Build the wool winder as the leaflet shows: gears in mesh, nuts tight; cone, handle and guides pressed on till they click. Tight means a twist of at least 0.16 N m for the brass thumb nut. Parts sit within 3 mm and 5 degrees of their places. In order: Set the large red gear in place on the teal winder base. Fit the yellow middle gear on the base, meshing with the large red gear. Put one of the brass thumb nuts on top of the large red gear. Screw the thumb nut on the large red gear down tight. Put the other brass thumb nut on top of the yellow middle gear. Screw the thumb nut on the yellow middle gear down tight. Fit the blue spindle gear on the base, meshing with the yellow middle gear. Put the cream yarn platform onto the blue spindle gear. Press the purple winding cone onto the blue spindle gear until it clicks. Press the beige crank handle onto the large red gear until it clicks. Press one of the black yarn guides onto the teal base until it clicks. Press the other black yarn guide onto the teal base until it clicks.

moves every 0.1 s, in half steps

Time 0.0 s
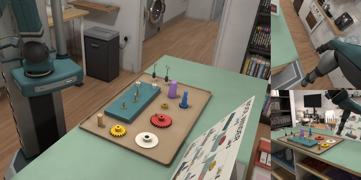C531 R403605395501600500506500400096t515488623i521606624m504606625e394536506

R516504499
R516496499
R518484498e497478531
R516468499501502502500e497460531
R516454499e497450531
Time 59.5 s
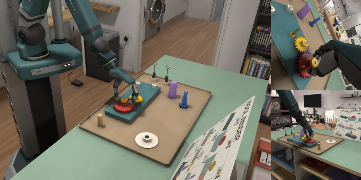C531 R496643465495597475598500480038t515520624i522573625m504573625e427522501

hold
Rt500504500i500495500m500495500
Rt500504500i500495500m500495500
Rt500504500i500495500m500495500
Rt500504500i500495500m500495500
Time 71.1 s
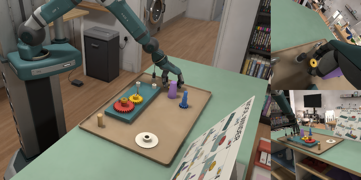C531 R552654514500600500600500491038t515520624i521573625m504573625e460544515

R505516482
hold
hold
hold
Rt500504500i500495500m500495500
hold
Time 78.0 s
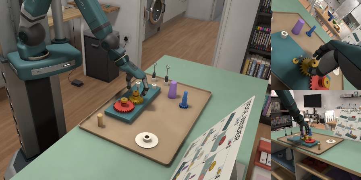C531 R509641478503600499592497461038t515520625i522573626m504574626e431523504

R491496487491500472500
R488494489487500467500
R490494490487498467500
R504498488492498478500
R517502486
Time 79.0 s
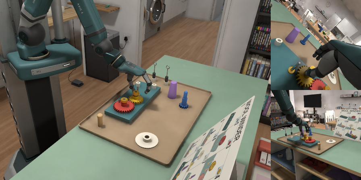C531 R514639478526596489589472463047t519511625i522573626m504573625e433524504

R517506476t496514498
R515506473t493516498
R511504470t491515498
R506504469500500500500t489510499
R502502472500500500500t489504499
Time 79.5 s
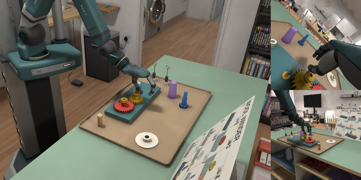C531 R518639475526596489588471462029t515529623i522573626m504573625e435525503

R499504477500500500500t494499500
R496504476500502500500t500494501
R490502475t504492502
R489502476502502499500t504493501
R484504480t503493501
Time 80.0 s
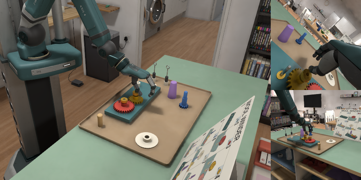C531 R517639472526596488587471461031t514527624i522573626m504573625e435525502

R479506483500502500500t502492501
R477506487t501489501
R476506490t501488502
R477506494t502485502
R476506497t503483502
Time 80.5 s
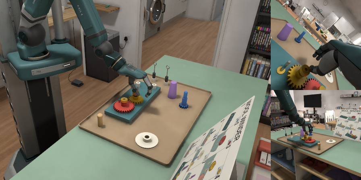C531 R514639471527595487587470460030t512528623i522573626m504573625e433524502

R477508501t505482502
R481508504t507482502
R485506503503498501500t511486501
R491504501t510496500
R496504498500498500500t504502500
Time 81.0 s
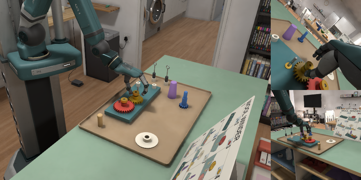C531 R510639475526596489587471461049t519509625i522573626m504573625e432523504

R499504496500496500500t498509500
R502504496t496510500
R507502495t496508499
R510502493502496499500t498508499
R515502490t499509499
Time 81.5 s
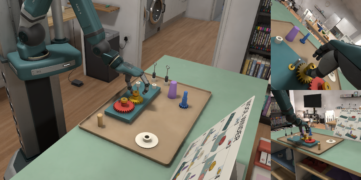C531 R511640478526596489588471463045t514513625i522573626m504573625e432523504

R517502486t500511499
R519502482500498500500t500513499
R520502476t499515499
R519502475t496517498
R517502471t493518498
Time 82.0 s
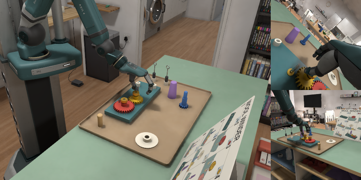C531 R516640477526596490589472463041t523517625i522573626m504573625e434525504

R511502470499500498500t490514498
R507502471t488508498
R503504476502500499500t494499500
R500502476502502499500t499493501
R495502475t502491502
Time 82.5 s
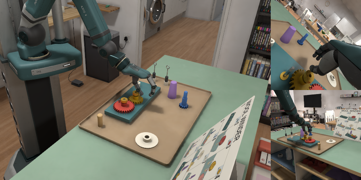C531 R518640474526596489588471462029t512529623i522573626m504573625e436526502

R490502475500502500500t503492501
R487504477t502492501
R484506480t501491501
R479506483500502500500t500490501
R475506485t499489501
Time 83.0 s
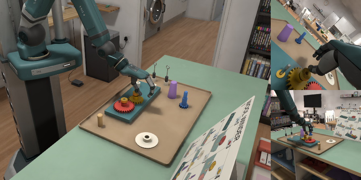C531 R516639471527596488587471460030t516528623i522573626m504573625e435525502

R474506491t499486501
R475508495t500484502
R476508497t502482502
R476508500t504481502
R480508502501498502500t506480502
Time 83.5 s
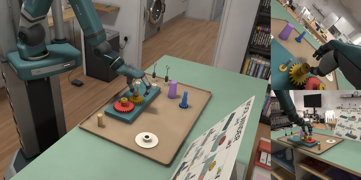C531 R512639472527596488587471460036t509522624i522573626m504573625e432524503

R486508505t509485501
R493504500502498499500t508495500
R493504493t502505500
Rt498511500
Rt497511500
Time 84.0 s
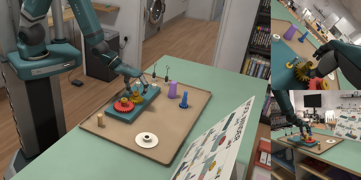C531 R510640476527596488587471461045t517513625i522573626m504573625e432523504

Rt498508499
R500502486t498508499
R500502490500498500500t498508499
R503502493500496500500t499509499
R505502494t499510499
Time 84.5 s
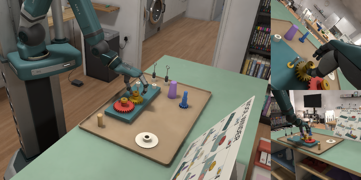C531 R510640476527596489588471462042t514516625i522573626m504573625e432523504

R510502493t501510499
R514500493500496500500t502511499
R518500490t504512499
R520502486t504514499
R521502481t503517498
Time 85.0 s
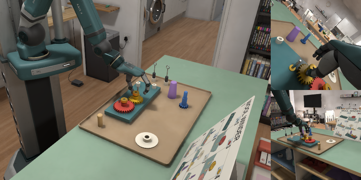C531 R512640478526596489589472463045t516513625i522573626m504573625e433524504

R523502477t500519498
R521502474t496519497
R515502473t492515497
R509502474t491506498
R505502475500500500500t495499500
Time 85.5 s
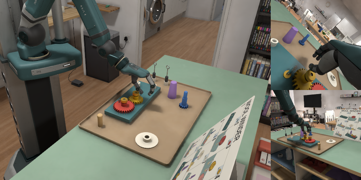C531 R517640475526596489588471463025t515533622i522573626m504573625e435525503

R502504474502502499500t499490502
R499504474502502499500t501489502
R496504473t501491501
R490504475500502500500t500491501
R484506477t499491501
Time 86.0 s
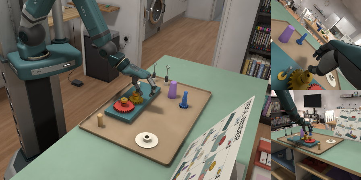C531 R518639473527596488587471461032t517526623i522573626m504573625e435526502

R481506479t498490501
R479506483501502502500
R477506487t498488502
R474508491t499486502
R475508495t500484502
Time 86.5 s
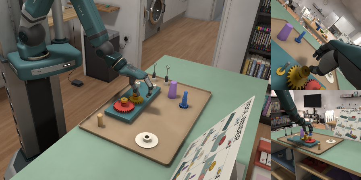C531 R514639471526596488587471460030t512527623i522573626m504573625e434525502

R476508500t502483502
R478508500t505483501
R481508501500498500500t508487501
R488504501t509495500
R492502498502498499500t505501500
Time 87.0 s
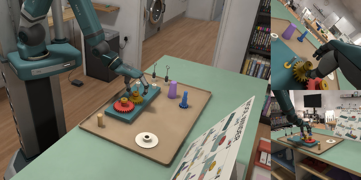C531 R510640475526596488587471461049t516509625i522573626m504573625e432524503

R496502498502498499500t500509500
R499504498500496500500t498510499
R503504498t498509499
R508502494501496502500t499508499
R512502492t501508499
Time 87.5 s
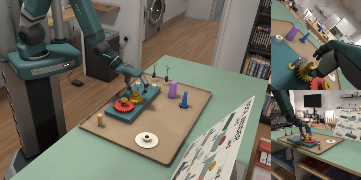C531 R511640477526596489588471463044t514514624i522573626m504573625e432523504

R515502490502498499500t501510499
R519502485501498497500t502512499
R519502482t501514499
R520502476t499516499
R519502475t496517498
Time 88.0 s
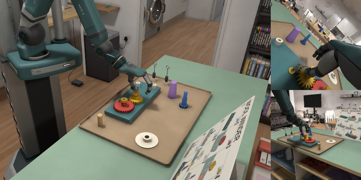C531 R515640478527596489589471463042t522516625i522573626m504573625e434524504

R515502473t493515498
R510504472500500500500t490509498
R505504472t491503499
R502504474500500500500t495498500
R499502474500502500500t501492501
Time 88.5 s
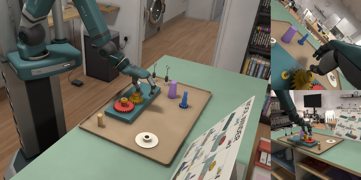C531 R518640474526596489588471462027t512530623i522573626m504573625e436526502

R495502475t503491502
R490504475500502500500t503492501
R487504477t502492501
R482506481500502500500t500491501
R479506483t499490501
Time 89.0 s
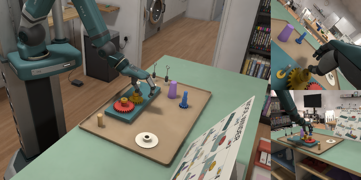C531 R517640472527596488587471461031t517527623i522573626m504573625e435526502

R477506487t499488502
R474506491501500502500t499486502
R475508495t500485502
R476508497503500501500t502483502
R478508500t505482502
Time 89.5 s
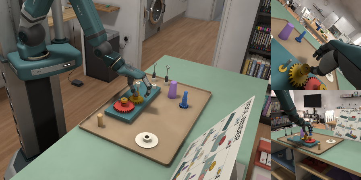C531 R513639472527596488587471460032t510526623i522573626m504573625e433524502

R481508501t508484501
R487504502500498500500t510491500
R490504500500496500500t508499500
R496504498t502506500
R501504497t498510500
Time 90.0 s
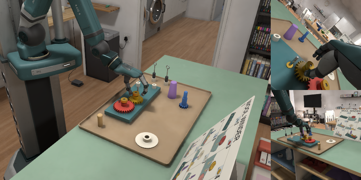C531 R510640476527596488588471462047t519510625i522573626m504573625e432524504

R502502496502496499500t497510500
R505502494t497508499
R506502491t499508499
Rt500510499
Rt501511499
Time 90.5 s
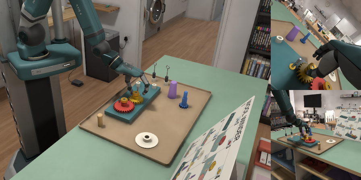C531 R511640478527596489588471463044t514514625i522573626m504573625e433524504

Rt502512499
Rt502513499
R507502485500498500500t502514498
R514502485t502515498
R519502485t502516498
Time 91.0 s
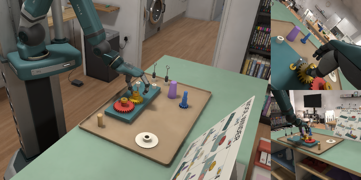C531 R512640478526596489589472463043t516515625i522573626m504573625e433524504

R521502481t500517498
R520502476t497518497
R518502473t493515497
R511502473t492508498
R507502475t493501500
